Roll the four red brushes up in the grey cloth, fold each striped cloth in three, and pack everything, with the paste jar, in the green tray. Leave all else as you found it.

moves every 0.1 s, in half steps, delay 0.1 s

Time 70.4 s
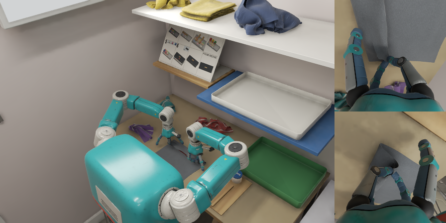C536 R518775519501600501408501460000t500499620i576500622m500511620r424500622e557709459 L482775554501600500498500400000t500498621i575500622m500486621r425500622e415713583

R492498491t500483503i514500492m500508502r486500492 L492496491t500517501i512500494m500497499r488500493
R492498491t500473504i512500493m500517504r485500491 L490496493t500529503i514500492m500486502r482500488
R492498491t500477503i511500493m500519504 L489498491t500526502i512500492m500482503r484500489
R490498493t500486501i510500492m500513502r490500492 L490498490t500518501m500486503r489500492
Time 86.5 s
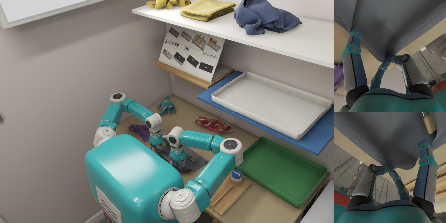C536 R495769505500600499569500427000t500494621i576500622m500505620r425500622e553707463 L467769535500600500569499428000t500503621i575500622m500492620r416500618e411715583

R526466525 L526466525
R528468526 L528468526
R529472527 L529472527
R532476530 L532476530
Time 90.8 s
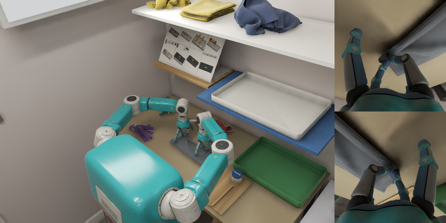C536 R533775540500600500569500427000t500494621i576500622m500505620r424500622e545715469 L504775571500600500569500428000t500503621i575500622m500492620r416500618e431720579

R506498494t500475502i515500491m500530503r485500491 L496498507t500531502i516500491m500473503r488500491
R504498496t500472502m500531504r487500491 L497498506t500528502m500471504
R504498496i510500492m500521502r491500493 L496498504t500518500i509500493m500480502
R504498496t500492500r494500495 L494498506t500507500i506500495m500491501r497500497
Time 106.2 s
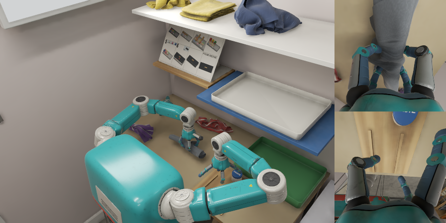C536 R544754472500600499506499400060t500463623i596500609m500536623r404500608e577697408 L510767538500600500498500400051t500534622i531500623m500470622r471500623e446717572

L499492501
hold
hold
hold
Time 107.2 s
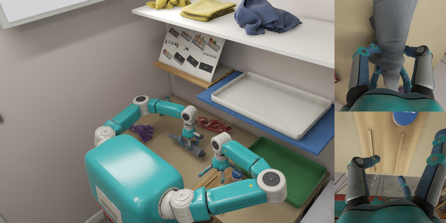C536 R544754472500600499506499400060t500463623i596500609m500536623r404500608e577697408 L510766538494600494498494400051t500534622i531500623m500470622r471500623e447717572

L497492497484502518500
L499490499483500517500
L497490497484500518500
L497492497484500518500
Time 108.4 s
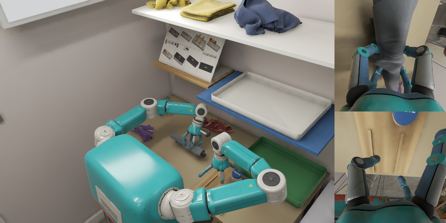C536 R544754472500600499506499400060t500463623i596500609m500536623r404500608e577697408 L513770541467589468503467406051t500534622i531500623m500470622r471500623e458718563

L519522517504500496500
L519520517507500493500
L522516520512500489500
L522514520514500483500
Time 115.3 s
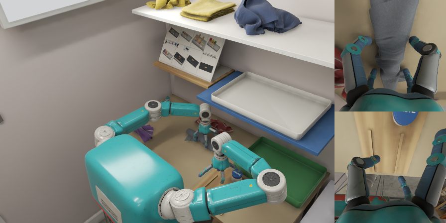C536 R544754472500600499506499400060t500463623i596500609m500536623r404500608e577697408 L535779562501600500498500400101t500557623i557500623m500443623r443500623e462718559

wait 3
L499496499
L499494499
hold
hold
L500496500
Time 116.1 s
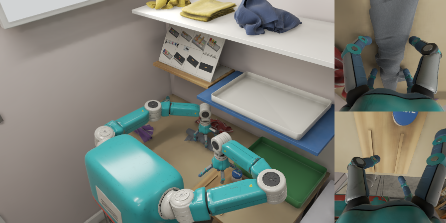C536 R544754472500600499506499400060t500463623i596500609m500536623r404500608e577697408 L535779562500600500498500400101t500557623i557500623m500443623r443500623e462718559

hold
L499496499
hold
L499496499
L499494499
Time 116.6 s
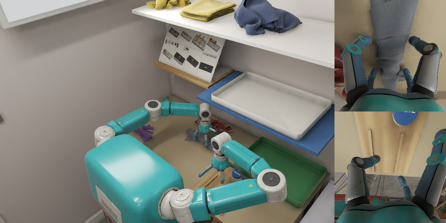C536 R544754472500600499506499400060t500463623i596500609m500536623r404500608e577697408 L535779562500600500498500400101t500557623i557500623m500443623r443500623e462717559

hold
hold
L497486500
L496466499
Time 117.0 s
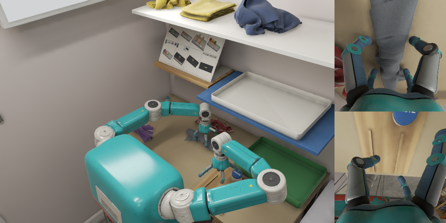C536 R544754472500600499506499400060t500463623i596500609m500536623r404500608e577697408 L535778562500600500498500400101t500557623i557500623m500443623r443500623e462717559

L490446501500502500500
L479432504
L462438512500504500500
L439456523500508500500
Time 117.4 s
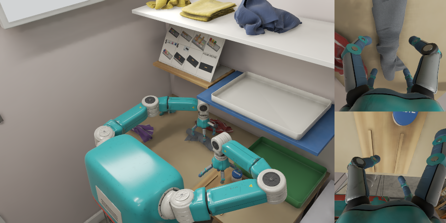C536 R544754472500600500506499400060t500463623i596500609m500536623r404500608e577697408 L531765563501600500496500400101t500557623i557500623m500443623r443500623e457710564

L424472528500510500500
L420478530499510501500
L420478530499512501500
L422478531500512500500
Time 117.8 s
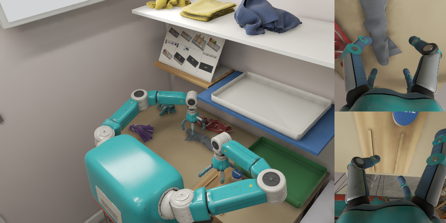C536 R544754472500600499506499400060t500463623i596500609m500536623r404500608e577697408 L514760570501600500488500401101t500557623i557500623m500443623r443500623e440706574

L422478531500510500500
L422478528501510501500
L422478528501510501500
L422478531499510501500
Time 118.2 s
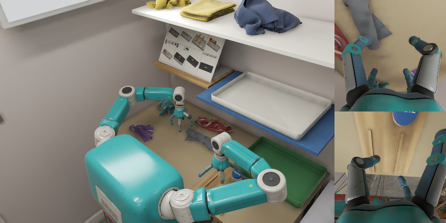C536 R544754472500600499506499400060t500463623i596500609m500536623r404500608e577697408 L497756576501600500480501402101t500557623i557500623m500443623r443500623e423703580

L426478530499510501500
L434480524500510500500
L449484519500508500500
L462488515e462490501
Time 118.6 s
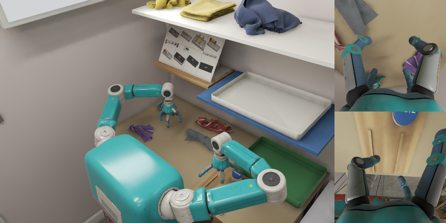C536 R544754472500600499506499400060t500463623i596500609m500536623r404500608e577697408 L483752582501600500473500404101t500557623i557500623m500443623r443500623e409701582

L476492509500502500500e477492500
L489496503500502500500e493492498
Le500500500
hold
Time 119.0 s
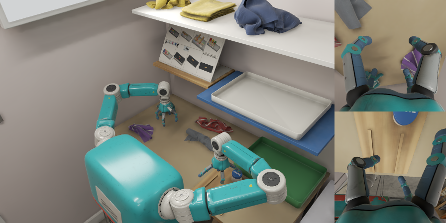C536 R544754472500600499506499400060t500463623i596500609m500536623r404500608e577697408 L480752583500600500472500404101t500557623i557500623m500443623r443500623e406700582

L499496499
hold
Le500488497
Le503474494
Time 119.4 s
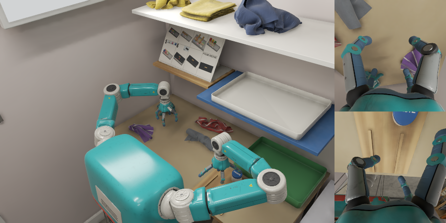C536 R544754472500600499506499400060t500463623i596500609m500536623r404500608e577697408 L480752583500600500472500404101t500557623i557500623m500443623r443500623e406699581

L499496499e503464492
Le502462490
L499498499e506460489
Le504460487
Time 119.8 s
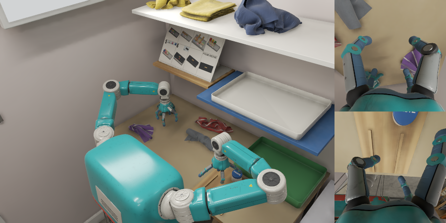C536 R544754472500600499506499400060t500463623i596500609m500536623r404500608e577697408 L480752583500600500472500404101t500557623i557500623m500443623r443500623e407691579

Le509460486
Le509462486
Le510462485
L500498497e512464483
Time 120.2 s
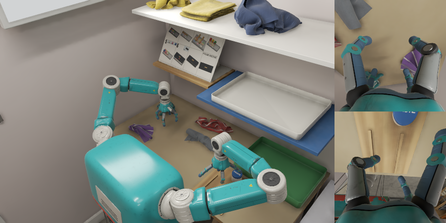C536 R544754472500600499506499400060t500463623i596500609m500536623r404500608e577697408 L480752583500600500472500404101t500557623i557500623m500443623r443500623e408682576

Le510468485
R499496499 L499496499
hold
hold
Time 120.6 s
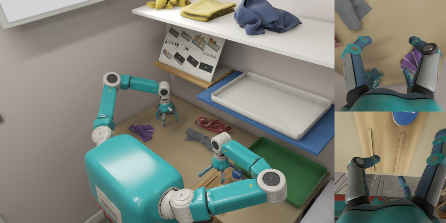C536 R544754472500600499506499400060t500463623i596500609m500536623r404500608e577697408 L480752583500600500472500404101t500557623i557500623m500443623r443500623e410678574

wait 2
Lt500501501i504500500m500499501r496500500
Lt500506501i517500498m500494501r488500499
Lt500511501i529500493m500489501r471500492
Lt500510501i528500490m500487500r471500490
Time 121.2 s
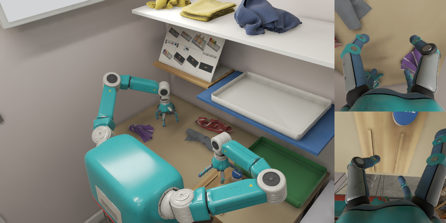C536 R544754472500600499506499400060t500463623i596500609m500536623r404500608e577697408 L480752583500600500472500404113t500563624i573500622m500437624r430500622e410678574

Lt500509499i519500491r478500490
Li511500492m500495499r489500493
Li508500493r494500496
Li504500496r495500497
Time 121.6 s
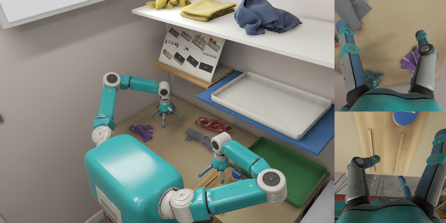C536 R544754472500600499506499400060t500463623i596500609m500536623r404500608e577697408 L480752583500600500472500404126t500572623i592500612m500427623r408500612e410678574

Lt500498500i504500496m500502500r496500497
L494500503499496501500t500488500m500511500
L489502505499492501500t500487500m500512500
L483502508500488500500t500489500m500511500
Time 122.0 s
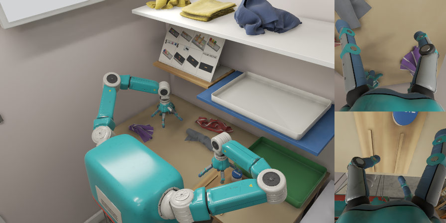C536 R544754472500600499506499400060t500463623i596500609m500536623r404500608e577697408 L479752584500600500474500403112t500562623i592500612m500437624r405500610e409679574

L480504511501486499500t500493500m500510500
L477504514500484500500t500495500m500511500
L477506514500482500500t500495500m500511500
L478506515500482500500t500495500m500511500
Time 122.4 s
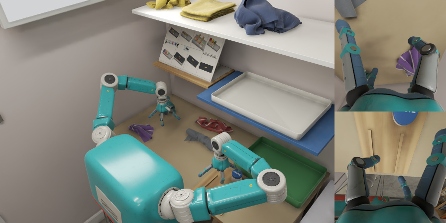C536 R544754472500600499506499400060t500463623i596500609m500536623r404500608e577697408 L474754587500600500486500401092t500554623i592500612m500449624r405500610e405679575

L478504515500484500500t500494500m500511500
L477504514500484500500t500493500m500511500
L477506514500484500500t500492500m500512500e484498498
L477506514500482500500t500492500m500512500
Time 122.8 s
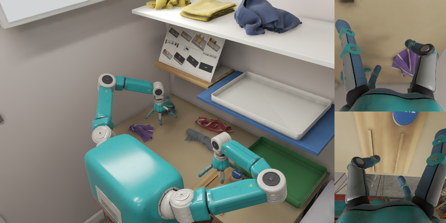C536 R544754472500600499506499400060t500463623i596500609m500536623r404500608e577697408 L469756590500600500499500400071t500546623i592500612m500462624r405500610e401680575

L477504514500482500500t500492500m500508500
L477504514500484500500t500488500m500506500
L477504514500484500500t500488500m500504500
L478506515500484500500t500499500m500504499
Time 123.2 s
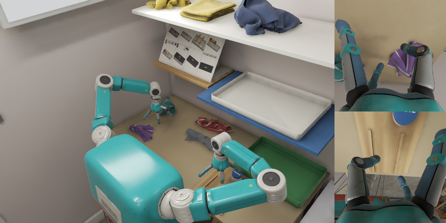C536 R544754472500600499506499400060t500463623i596500609m500536623r404500608e577697408 L464757594500600499512499401050t500533623i592500612m500470624r405500610e398681575

L478506515500484500500t500496498i503500497m500510497r499500499
L477504514500482500500t500498500i504500496m500501500r498500498
L477504514500482500500t500493499i503500497m500505499r499500499
L477506514500484500500t500491498i501500499m500509497r501500501
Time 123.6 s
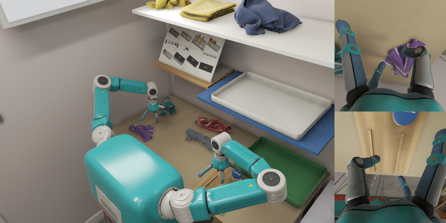C536 R544754472500600500506499400060t500463623i596500609m500536623r404500608e577697408 L460759597500600499525499403041t500529623i592500612m500475623r406500610e394682575

L477506514501484501500t500500501i504500496m500498500r498500498
L477504514501484501500t500501501i503500497m500494501r497500497
L477504514500484500500m500492502
L478506515500482500500
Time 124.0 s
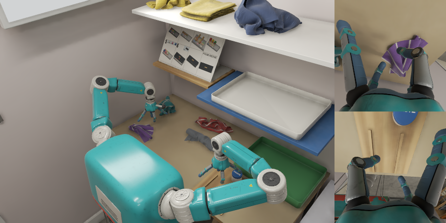C536 R544754472500600500506499400060t500463623i596500609m500536623r404500608e577697408 L455761600500600500536500407040t500528623i591500613m500474622r406500611e391683575

L478506515500482500500r497500497
L477506514500484500500
L477510514500484500500
L483522511500486500500
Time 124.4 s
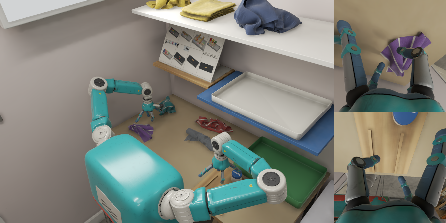C536 R544754472500600500506499400060t500463623i596500609m500536623r404500608e577697408 L450763604500600499548499412042t500528623i591500613m500472623r406500611e388684575

L487534507501490499500
L493538504
L496536501500498500500
L499528499
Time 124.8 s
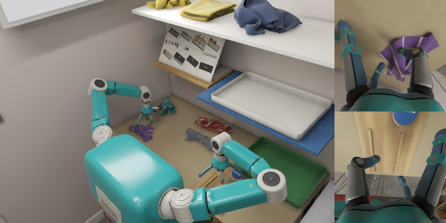C536 R544754472500600500506499400060t500463623i596500609m500536623r404500608e577697408 L449771605500600500553499415042t500528623i591500613m500472623r406500611e388687576

L499520499
hold
L499500499
hold
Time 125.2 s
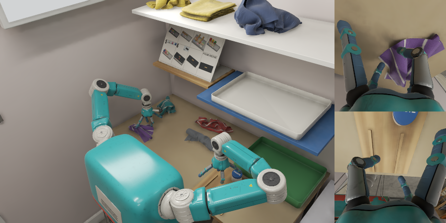C536 R544754472500600499506499400060t500463623i596500609m500536623r404500608e577697408 L449774605500600500552500415042t500528623i591500613m500472623r406500611e389688577

hold
L497502500
L494506500500502500500
L493512498
L493514498500502500500
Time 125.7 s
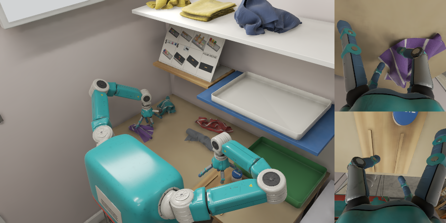C536 R544754472500600499506499400060t500463623i596500609m500536623r404500608e577697408 L448776605500600500552500414042t500528623i591500613m500472623r406500611e389689577

L496516499
L497516500
L497516500
L499514499
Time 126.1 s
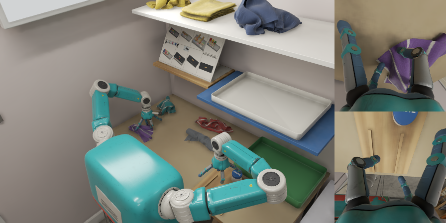C536 R544754472500600499506499400060t500463623i596500609m500536623r404500608e577697408 L447780605500600499551500414042t500528623i591500613m500472623r406500611e390690577

L499510499
L499506499
Lm500500501
Li505500495r498500498
Lt500496499i504500496m500505499r499500499
Lt500492497i501500499m500510497r501500501
Lt500490497i498500501m500513496r504500503
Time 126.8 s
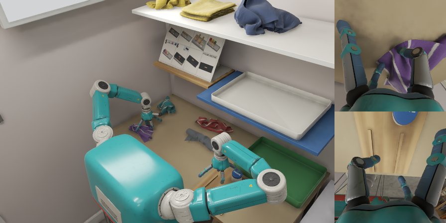C536 R544754472500600500506500400060t500463623i596500609m500536623r404500608e577697408 L447781605500600500551500414041t500527623i591500613m500473622r407500611e390691578

L500506497t500486495i497500502m500520492r505500504
Lt500488495i498500502m500519492r505500504
L499502499t500489496i499500501m500514494r505500504
Lt500492497m500509497
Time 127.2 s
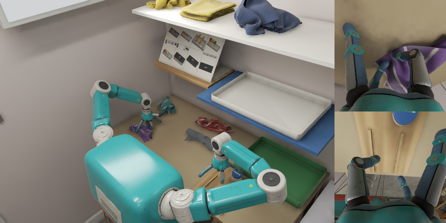C536 R544754472500600499506499400060t500463623i596500609m500536623r404500608e577697408 L447782605500600499551500414007t500512617i586500617m500492615r410500614e391691578

Lt500509506i510500492m500488509r494500494
L501498499t500507507m500489510
Lt500503505m500492507
Lt500499504m500497504
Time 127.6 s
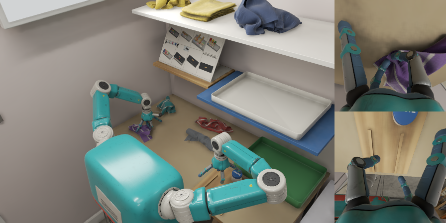C536 R544754472500600500506500400060t500463623i596500609m500536623r404500608e577697408 L447782604500600499551500414008t500511620i594500611m500490620r408500612e391691578

Lt500496503i502500498m500499503
Lt500495502m500500502
Lt500499501m500502501
Lt500502501m500503501
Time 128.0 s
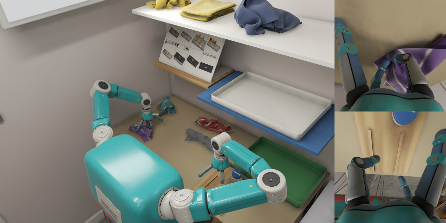C536 R544754472500600500506500400060t500463623i596500609m500536623r404500608e577697408 L448781604500600499551499414005t500507623i595500610m500489623r408500612e390691578

Lt500502500m500504500
Lt500496498m500504498
Lt500489494i499500500m500513492r499500499
Lt500483490i497500503m500520486r501500501
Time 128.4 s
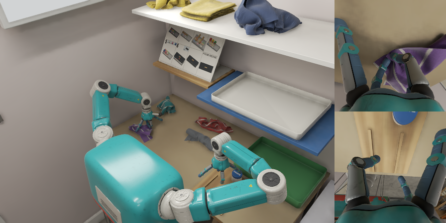C536 R544754472500600500506500400060t500463623i596500609m500536623r404500608e577697408 L448781604500600500551499414002t500508622i594500610m500492622r408500612e391691578

Lt500484490i495500504m500520486r504500503
Li495500504r504500503
Li495500503r505500503
Li496500503r505500503
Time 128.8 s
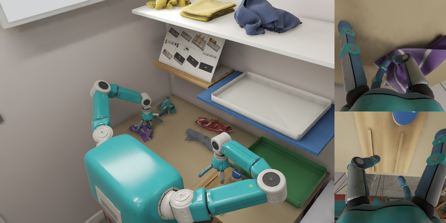C536 R544754472500600500506500400060t500463623i596500609m500536623r404500608e577697408 L448781604500600499551499414000t500506622i589500615m500493622r411500615e391691578

Li496500502r506500504
Li496500503r506500503
Li497500502r506500503
Li497500502
